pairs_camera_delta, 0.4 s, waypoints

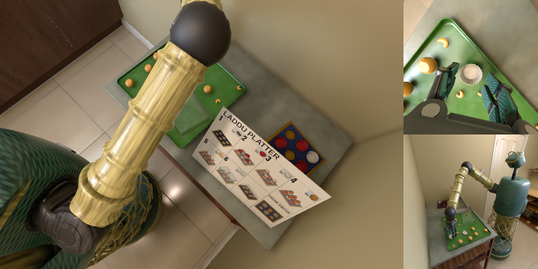R -44 -406 1036, -4 27 96, 96 29 -4, 60. Base. Camera 930, 4 -28 -96

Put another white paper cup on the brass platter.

position x=+1 y=+3 z=+17 | base forward=+0 left=+0 turn_left=+0.0
